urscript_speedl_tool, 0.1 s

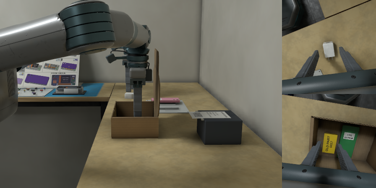R -11 284 1008, 0 100 0, -1 0 100, 51. L -52 286 1546, 0 100 0, 19 0 98, 66. Base. Camera 335, 0 20 98, 100 0 0

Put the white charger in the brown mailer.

speedl(in_tool([0.030, -0.069, -0.185, -0.01, -0.01, 0.62]), a=5) # right
rq_move(153) # right
speedl(in_tool([0.002, 0.007, 0.049, 0.00, 0.00, 0.00]), a=5) # left
rq_move(123) # left
set_base([0.000, 0.000, 0.00])
